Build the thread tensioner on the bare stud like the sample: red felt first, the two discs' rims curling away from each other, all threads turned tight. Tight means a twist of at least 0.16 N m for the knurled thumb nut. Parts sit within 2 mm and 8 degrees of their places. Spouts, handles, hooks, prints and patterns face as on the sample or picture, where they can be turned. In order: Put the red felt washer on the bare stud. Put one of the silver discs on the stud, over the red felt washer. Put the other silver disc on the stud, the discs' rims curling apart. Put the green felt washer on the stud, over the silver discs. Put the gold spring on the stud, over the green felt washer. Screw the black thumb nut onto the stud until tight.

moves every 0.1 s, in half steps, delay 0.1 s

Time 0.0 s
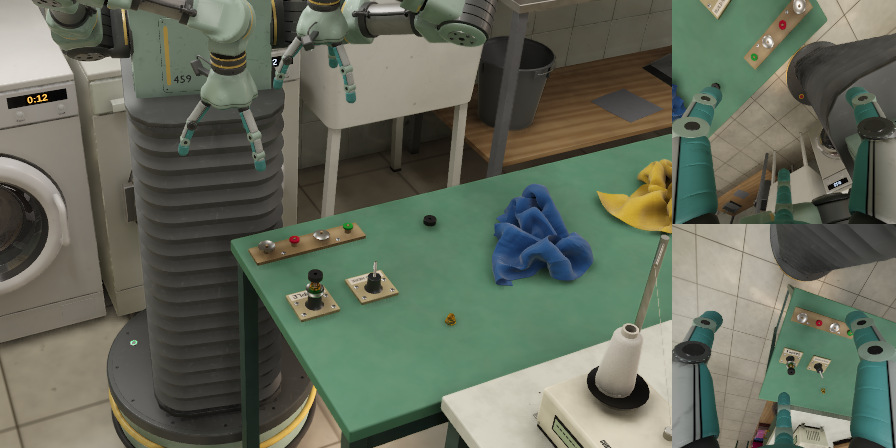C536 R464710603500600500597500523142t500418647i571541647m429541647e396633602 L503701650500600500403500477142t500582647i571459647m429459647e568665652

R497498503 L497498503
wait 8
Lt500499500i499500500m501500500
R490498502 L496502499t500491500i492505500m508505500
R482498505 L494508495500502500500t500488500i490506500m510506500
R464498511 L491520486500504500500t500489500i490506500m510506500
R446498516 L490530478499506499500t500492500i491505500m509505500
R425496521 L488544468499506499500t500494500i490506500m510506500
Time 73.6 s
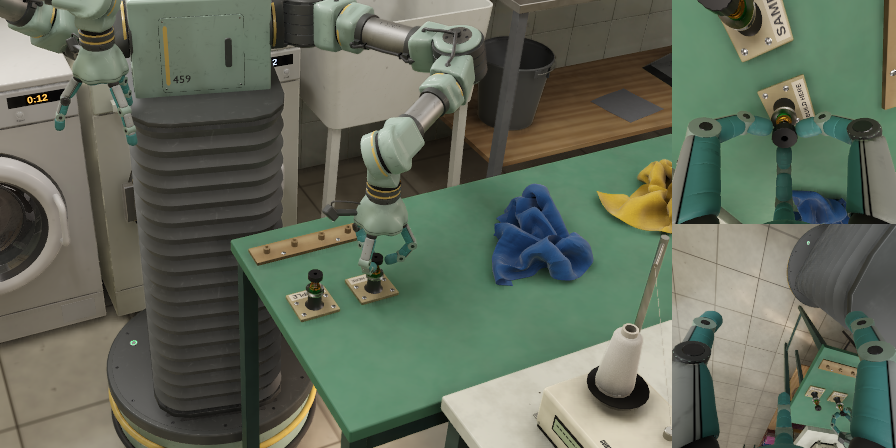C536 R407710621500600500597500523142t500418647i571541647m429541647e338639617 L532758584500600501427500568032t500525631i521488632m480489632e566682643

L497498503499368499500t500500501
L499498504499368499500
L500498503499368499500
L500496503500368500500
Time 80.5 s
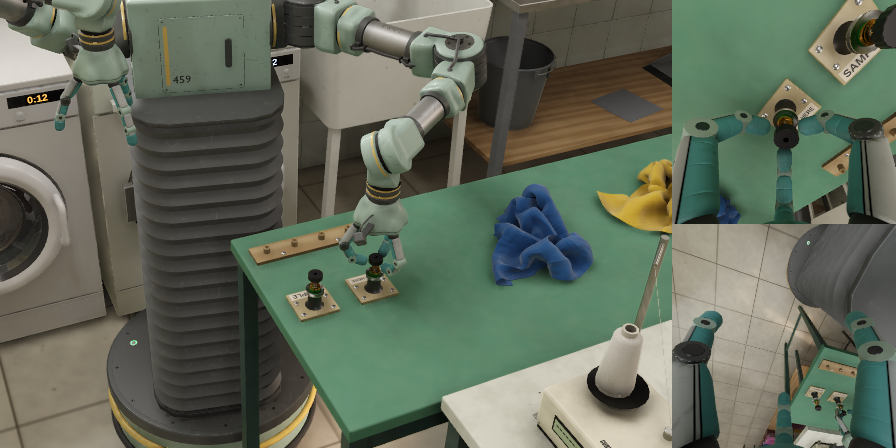C536 R407710621500600500597500523142t500418647i571541647m429541647e338639617 L532758584500600500402500483035t500526633i522488633m478488633e567685644

L497498503500370497500
L497498503500370497500
L497496503500368500500
L499496501500368500500
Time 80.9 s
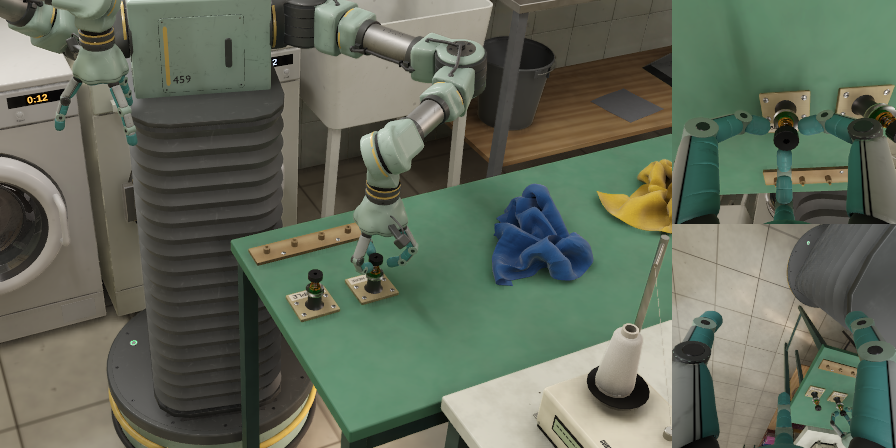C536 R407710621500600500597500523142t500418647i571541647m429541647e338639617 L531758584500600501455501411035t500525633i522488633m478488633e567690644

L499498501500368500500e499532499
L499498501500368497500
L497498503499368499500
L497496503500368500500
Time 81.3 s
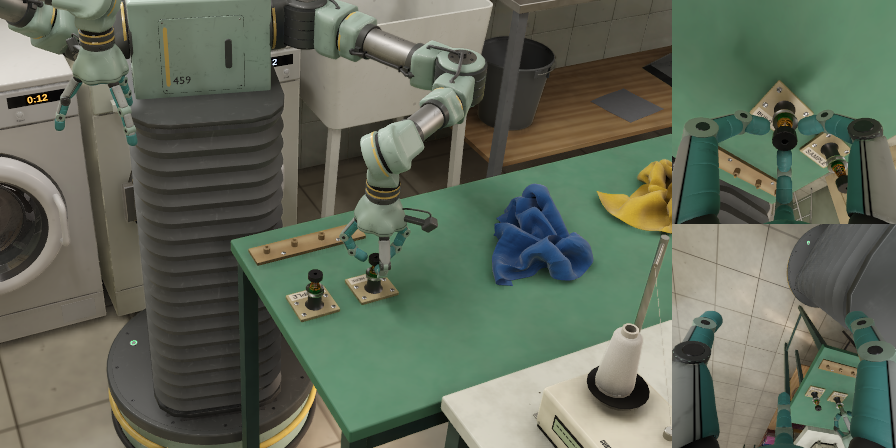C536 R407710621500600500597500523142t500418647i571541647m429541647e338639618 L531758584500600501537501407035t500525633i522488633m478488633e567695644

L499498501500370500500
L499498501500370500500
L499498501500370500500
L499498501500368500500
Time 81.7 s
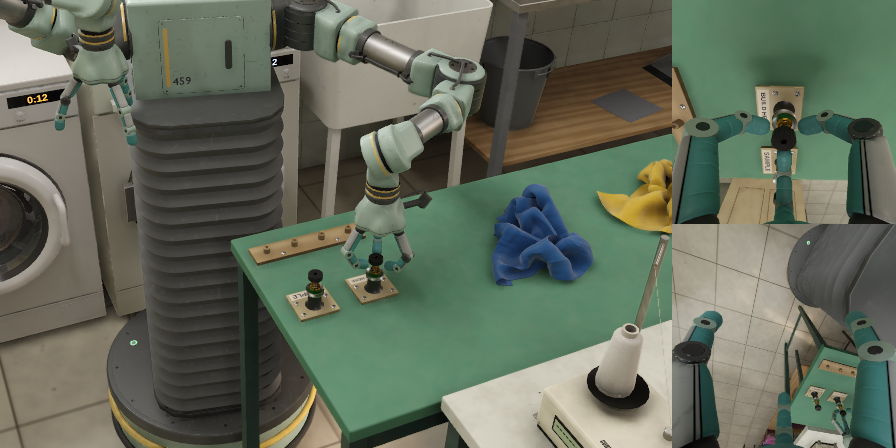C536 R407710621500600500597500523142t500418647i571541647m429541647e338639618 L531758584500600500593500464035t500525633i522488633m478488633e567699645

L499498501501368499500
L500498500501368499500
L500496500500368497500t500495500i496502500m504502500
L500498500499368499500t500494500i495502500m505502500
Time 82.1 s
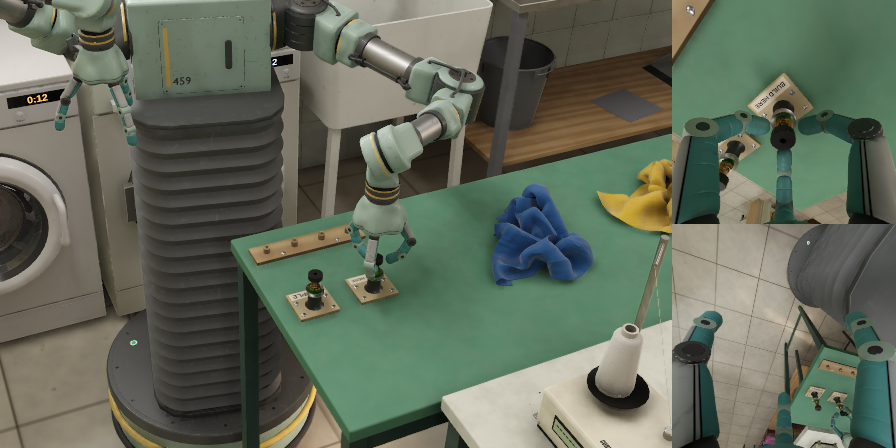C536 R407710621500600500597500523142t500418647i571541647m429541647e338639617 L531758584500600501594500535035t500525633i522488633m478488633e566703644

L499496501499376499500i495502500m505502500
L500498503500416500500t500496500i495503500m505502500
L500498503500470500500i499501500m504502500
L499498501500540500500t500499498i496502497m503502497
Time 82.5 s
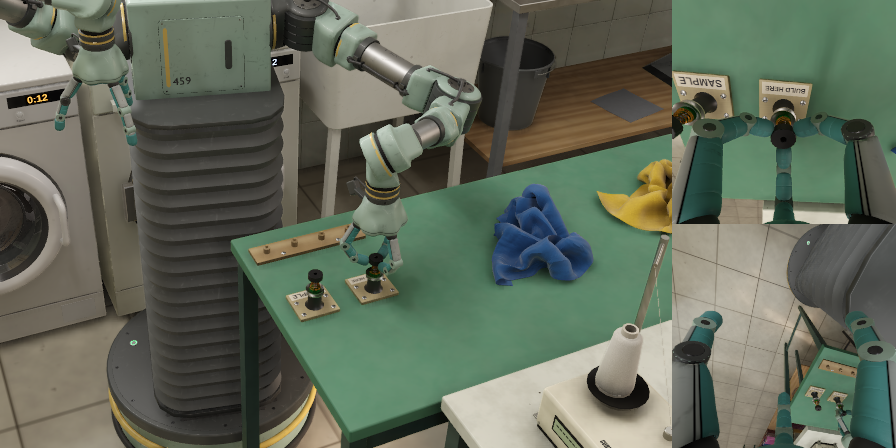C536 R407710621500600500597500523142t500418647i571541647m429541647e338639617 L531758584500600501544499590024t500520633i517490633m483490633e566708644

L499498501500592500500t500497496i492504494m505503495
L499498501500622500500t500496496i491505494m506504495
L500496503499630501500i492506494m507504495
L500494503499632501500t500495497i491506494m508504495
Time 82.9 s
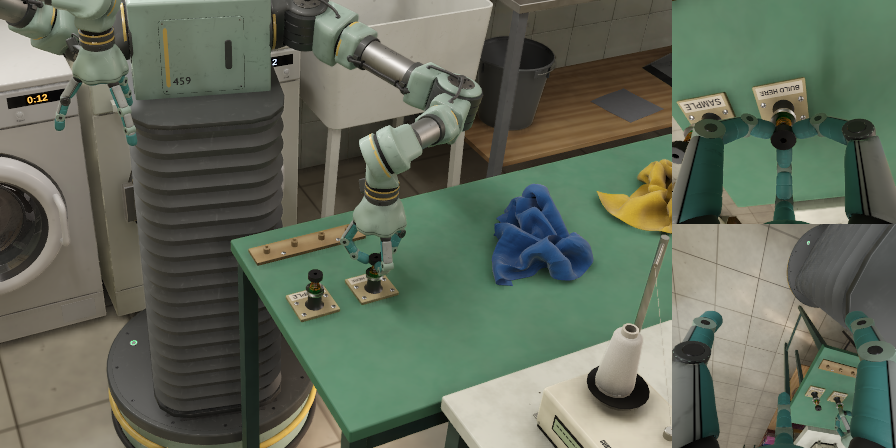C536 R407710620500600500597500523142t500418647i571541647m429541647e338639617 L531758584500600501583499555020t500518631i516490632m485492631e566704644

L500494503500632500500t500494497i490507493m510504494
L502494504500632500500
L502494504500632500500
L502494504500632500500i490508493
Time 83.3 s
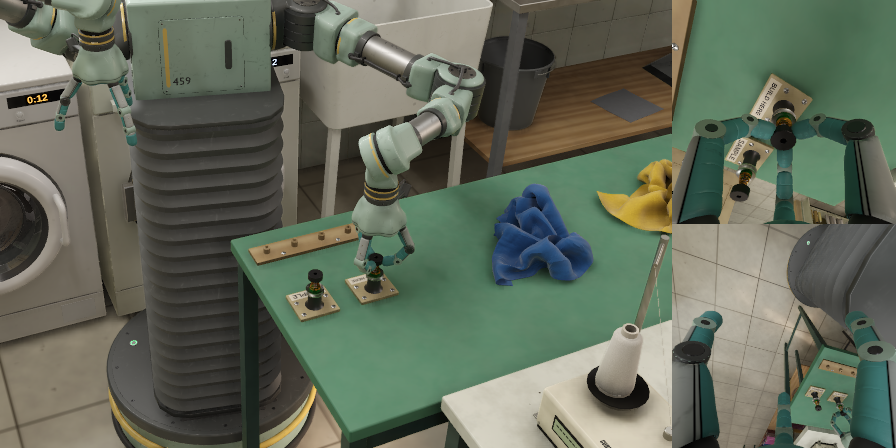C536 R407710620500600500597500523142t500418647i571541647m429541647e338639618 L531758584500600500599500485020t500518631i515490632m485492631e567700644

L502494504500632500500
L502494504501632501500m511504494
L502494504500630503500
L503494503499630501500
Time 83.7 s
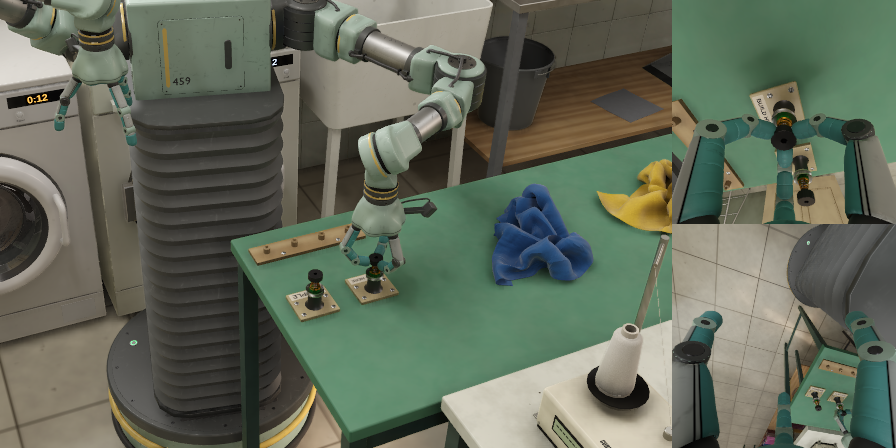C536 R407710620500600500597500523142t500418647i571541647m429541647e338639618 L531758584500600501546501411019t500518631i515491632m485492631e567694644

L504494504499632501500
L504494504500632500500
L504496501500632500500
L504496501500630500500
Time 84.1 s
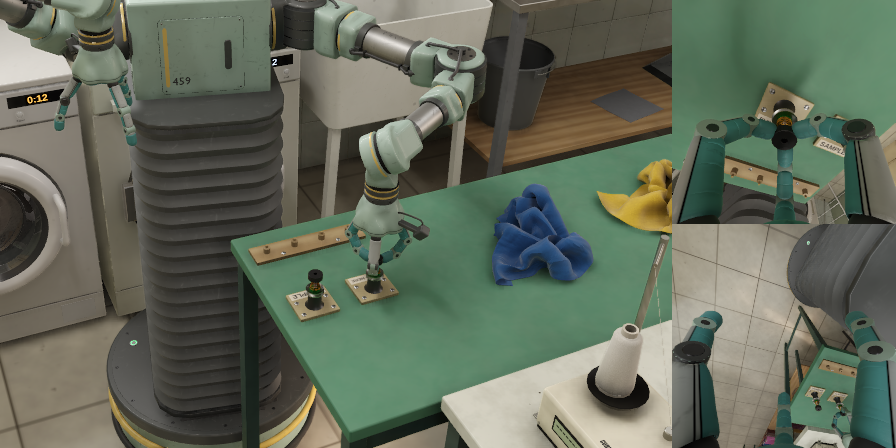C536 R407710621500600500597500523142t500418647i571541647m429541647e338639618 L531758584500600501476501403019t500519632i515491632m485493631e567690644

L504494501499632501500
L504494501499632501500
L503494500500632500500
L503494500500632500500t500493496m511502494
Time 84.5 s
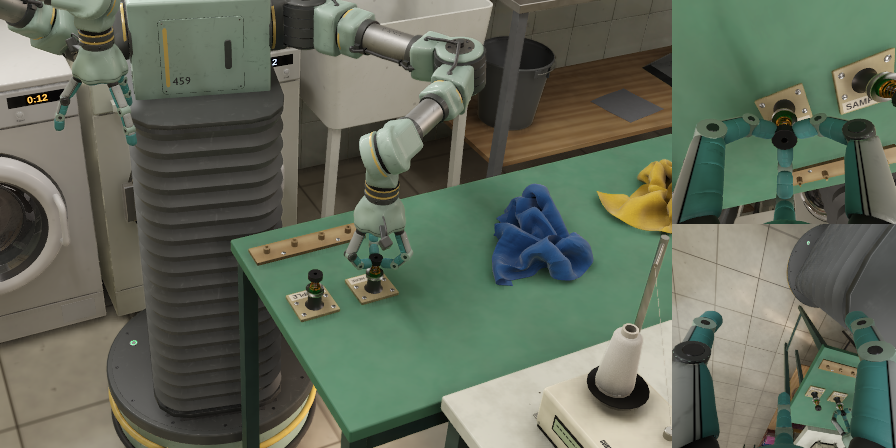C536 R407710621500600500597500523142t500418647i571541647m429541647e338639617 L531758584500600500412500453019t500519632i515492632m485493631e567687644

L503494500500632500500
L501494499499632501500
L501494499500630500500
L501494499500632500500
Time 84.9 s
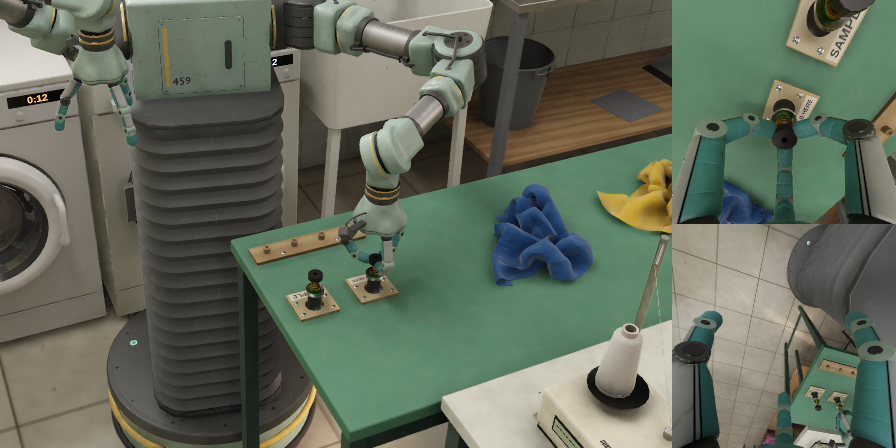C536 R407710621500600500597500523142t500418647i571541647m429541647e338639617 L531758584500600500410500543019t500519632i516492632m486493631e566682643

L500494500500632500500
L500494500500632500500
L500494500500624500500
L499494501500586500500
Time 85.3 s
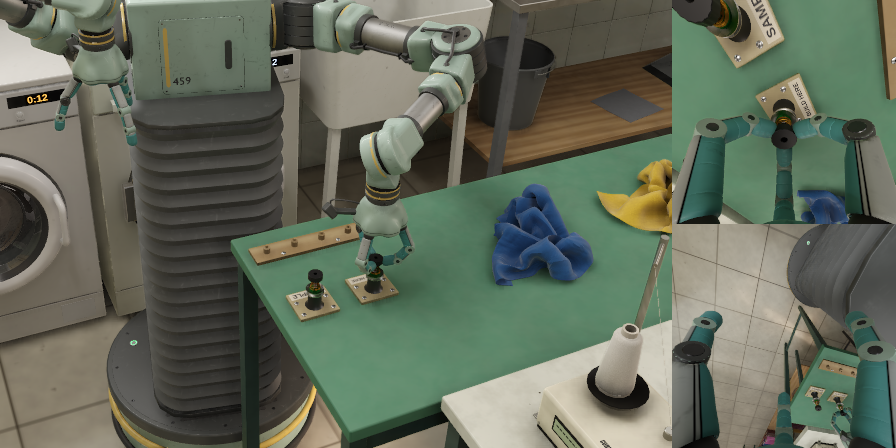C536 R407710620500600500597500523142t500418647i571541647m429541647e338639617 L531758584500600500461500592019t500519632i516492632m486492631e565680643

hold
hold
Lt500496498i493505495m505500497
L499494501500500500500
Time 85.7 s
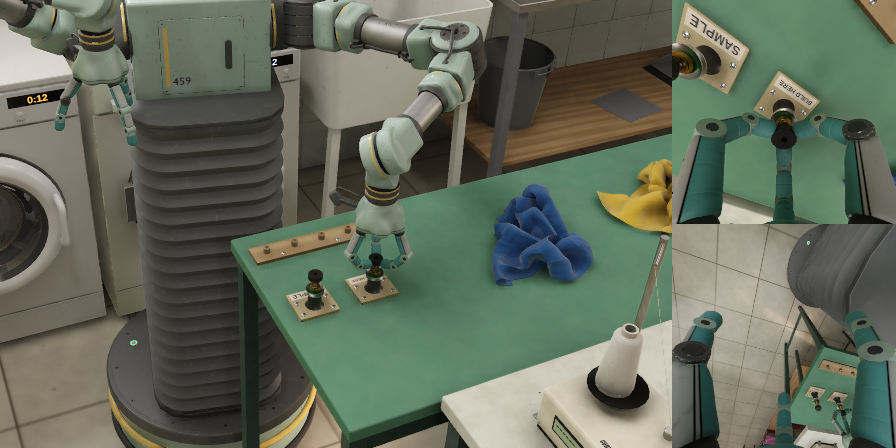C536 R407710620500600500597500523142t500418647i571541647m429541647e338639618 L531758584500600500498500600019t500519632i516492632m486492631e565679642

hold
Lt500496497
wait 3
L497490503
hold
hold
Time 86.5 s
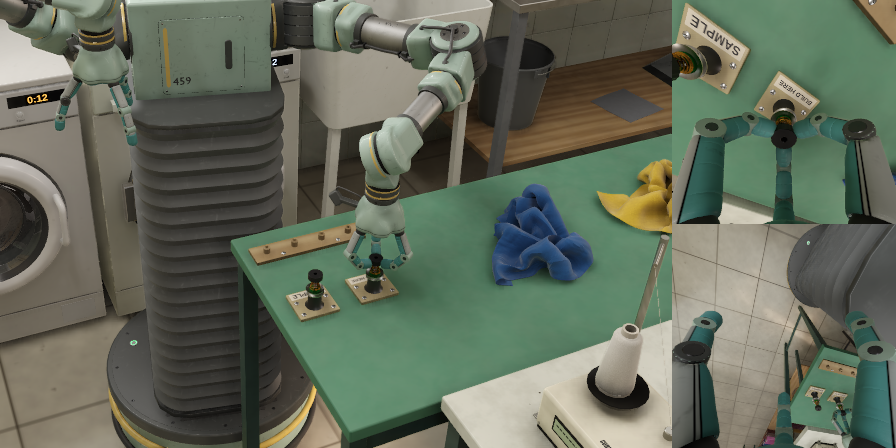C536 R407710620500600500597500523142t500418647i571541647m429541647e338639618 L531758584500600500498500600020t500519632i517492632m486491632e565679642

Lt500495497i491505494m507503496
Lt500494496i489506492m508503495
Lt500493496m509504494
Lt500495497i492505494m507503496
L497492503500498500500t500499499i498502499m502501499
L497494503500486500500t500501500i501500500m499499500
L499494501500446500500t500503500i502499500m498499500
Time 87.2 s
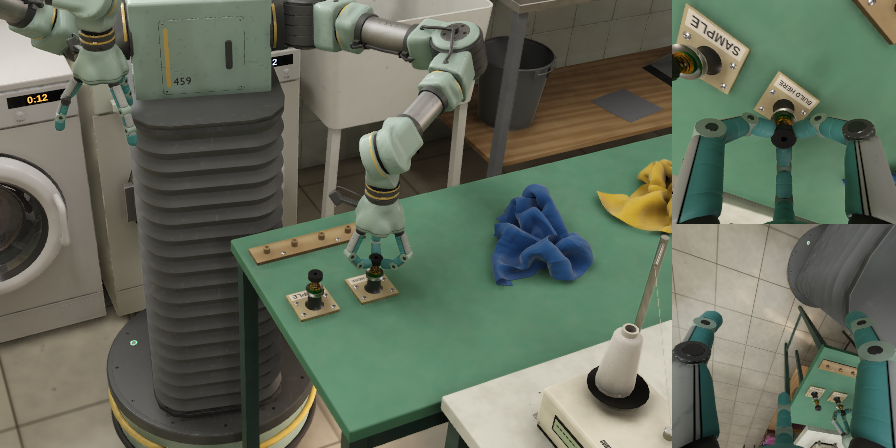C536 R407710621500600500597500523142t500418647i571541647m429541647e338639618 L531758584500600500498500600021t500520632i517491633m485492632e565679642

L499496501500404500500t500503499i503498499m497498499
L499496501500378500500t500504499i504498499m496497499
L500498503500370500500t500504500i503497500m495497500
L500500503500368500500
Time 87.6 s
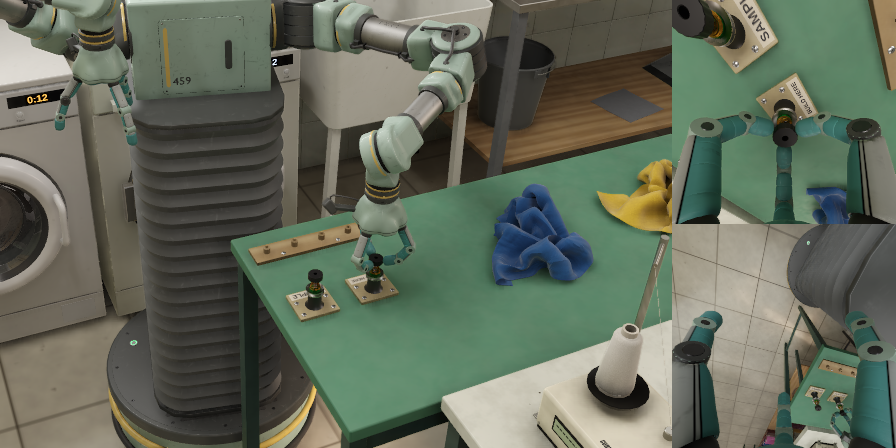C536 R407710621500600500597500523142t500418647i571541647m429541647e338639618 L531757584500600501443500582030t500524632i521489632m482489632e565681643

L500500506500368500500t500501501
L499498504499368499500
L499498504500368497500
L500496503501368499500
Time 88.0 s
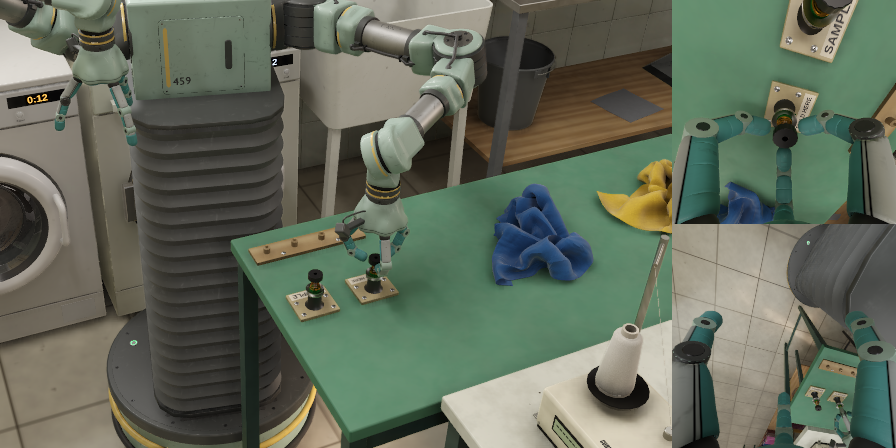C536 R407710621500600500597500523142t500418647i571541647m429541647e338639617 L531758584500600500401500513034t500526633i521488632m479488632e566684643

L500498503500368500500
L500498503500368500500
L497498503499368499500
L497496503499370499500
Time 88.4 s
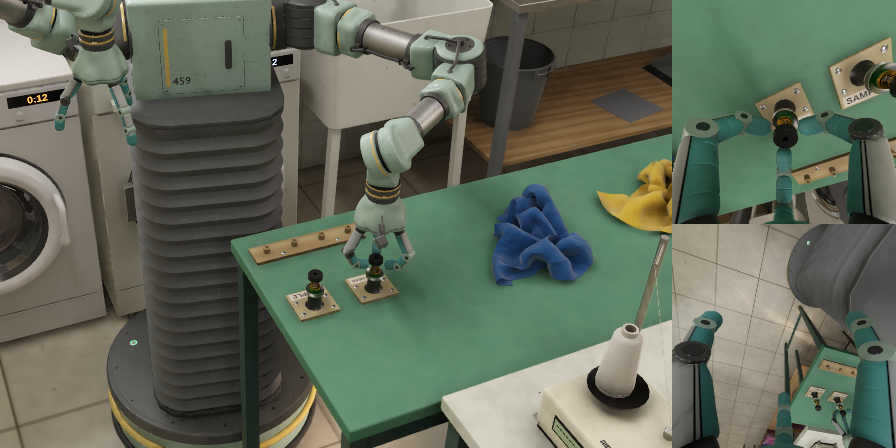C536 R407710621500600500597500523142t500418647i571541647m429541647e338639617 L531758584500600501418500443034t500525633i521488632m479488632e567687644

L497496503499370499500
L497498503500368500500
L499498501500368500500
L499498501500368500500
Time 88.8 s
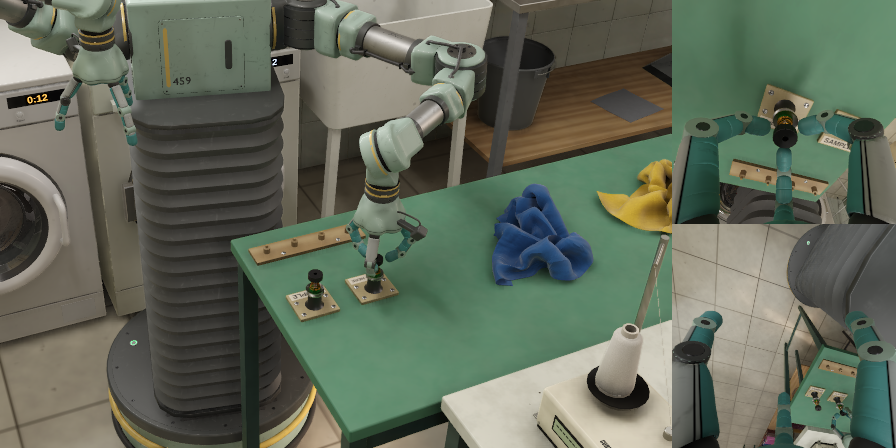C536 R407710621500600500597500523142t500418647i571541647m429541647e338639617 L531758584500600500497500400034t500525633i521488632m479488632e567692644

L499498501500368500500
L499498501500368500500e496530496
L497498503500368500500
L499496501501368499500
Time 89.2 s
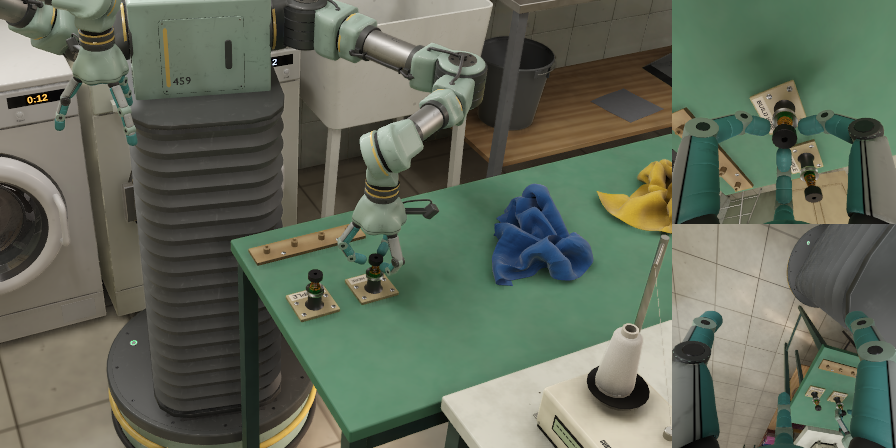C536 R407710621500600500597500523142t500418647i571541647m429541647e338639617 L531758584500600500564500424034t500525633i521488632m479488632e567695644

L499498501501368499500
L497498500500368500500
L499498501499370499500
L499498501499370499500
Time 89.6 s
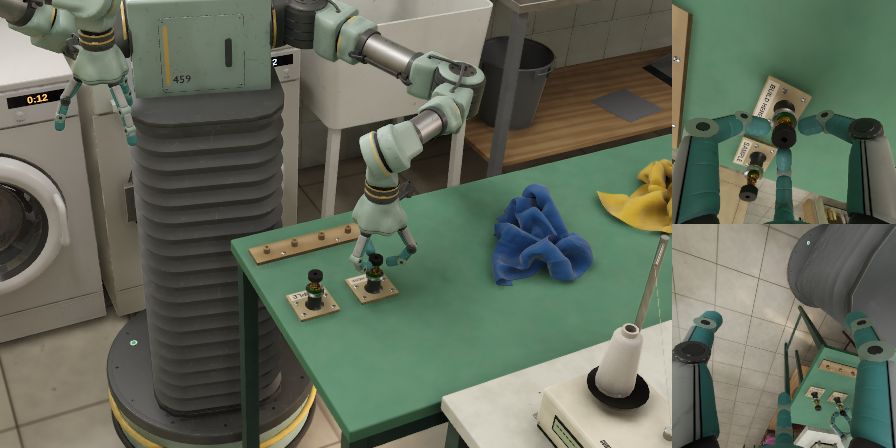C536 R407710621500600500597500523142t500418647i571541647m429541647e338639617 L531758584500600501600500497034t500525633i521488632m479488632e567700644

L500496500501370499500t500494500i496502500m504502500
L499498501500368500500
L501498501500378500500t500495500i496502500
L500498503499418499500t500497500i496502500m504502500
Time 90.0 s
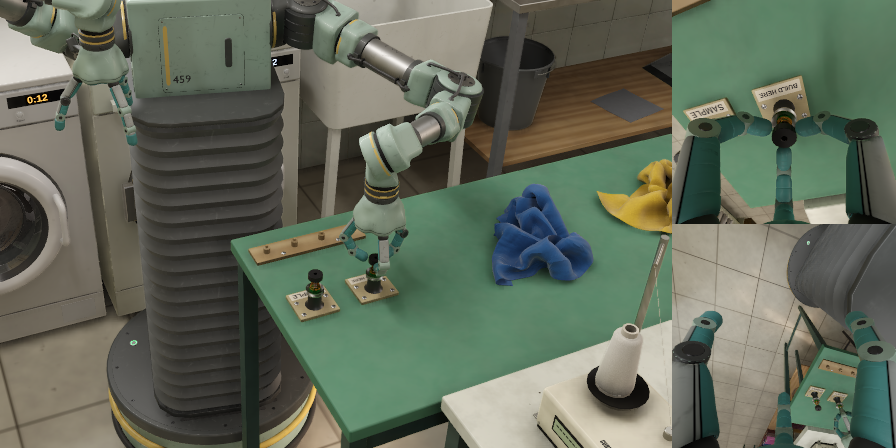C536 R407710621500600500597500523142t500418647i571541647m429541647e338639617 L531758584500600501570500571028t500521633i519489632m481489632e566705644

Lt500502500i499500500m500500501
L497496503500492500500t500498498i495503497m504502498
L499498501t500494495i491506493m509505493
Lt500492495i489507492m511506492
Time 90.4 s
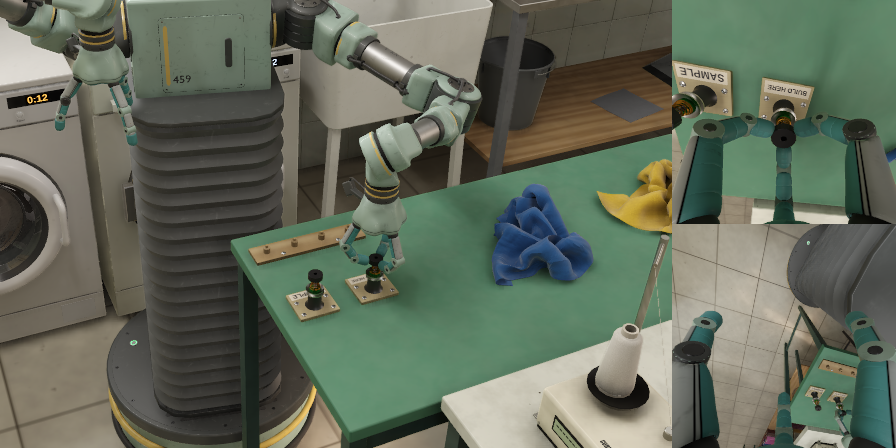C536 R407710621500600500597500523142t500418647i571541647m429541647e338639617 L531758584500600500540500592024t500520632i517490632m483490632e566707644

L499496501500512500500t500494497i491505494m508505495
L499494501500552500500t500494497i490505494m508505495
L499494501500594500500
L497496503500622500500
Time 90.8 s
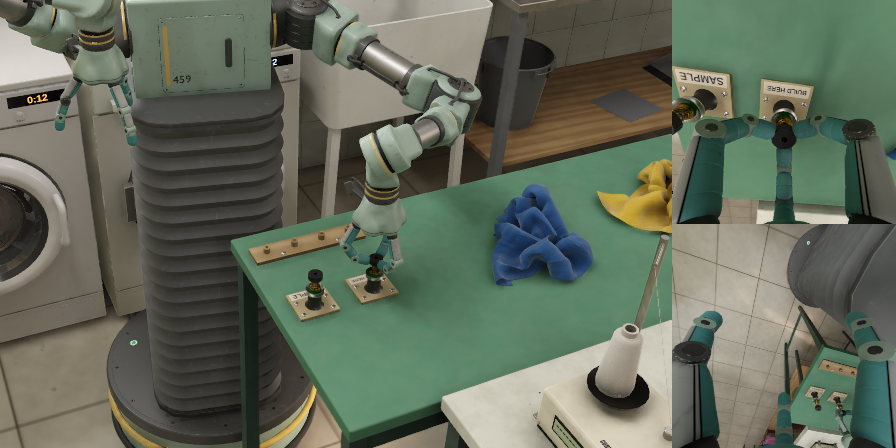C536 R407710621500600500597500523142t500418647i571541647m429541647e338639617 L531758584500600501556499583020t500519631i515491631m484492631e566706644

L497496503499630501500i490506493m510504494
L499496504499632501500t500492495i489507492m512505492
L499496504500632500500t500491494i487508490m513506491
L499494504500632500500m514506490
